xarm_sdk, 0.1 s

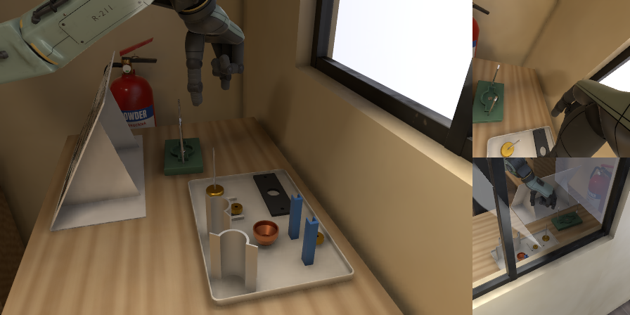R 710 40 1066, 0 -1 -100, 68 73 -1, 57, tips 20 3 149, 20 105 150, 8 53 90, -13 48 80. Camera 590 -630 1289, 21 85 -49, 97 -24 0
arm.set_servo_cartesian([710.3, 39.8, 1065.6, -179.5, 0.2, 136.9])
arm.set_gripper_position(418)
arm.move_thumb(19.8, 3.0, 149.1)
arm.move_index(19.6, 104.8, 150.1)
arm.move_middle(7.7, 52.7, 89.8)
arm.move_ring(-13.5, 48.1, 79.5)

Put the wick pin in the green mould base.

arm.set_servo_cartesian([710.6, 51.5, 1012.6, -180.1, 0.1, 152.1])
arm.set_gripper_position(320)
arm.move_thumb(19.8, 13.0, 149.1)
arm.move_index(19.5, 94.4, 150.1)
arm.move_middle(7.6, 52.3, 89.6)
